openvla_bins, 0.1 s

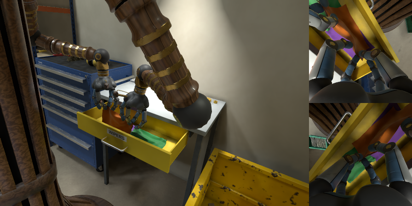R -130 102 984, -31 87 39, 52 -19 83, 0, tips 0 -2 178, 45 0 179, 0 17 176, -45 0 179. L -278 24 1054, 1 96 27, -40 25 -88, 0, tips 0 5 176, 45 0 179, 0 -14 176, -45 0 179. Base. Camera 1342, 8 -91 -41

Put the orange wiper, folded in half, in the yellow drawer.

130 129 132 131 129 126 0 128 128 128 128 128 128 128 128 128 128 128 128 130 129 132 131 129 126 0 128 128 128 128 128 128 128 128 128 128 128 128 128 128 128
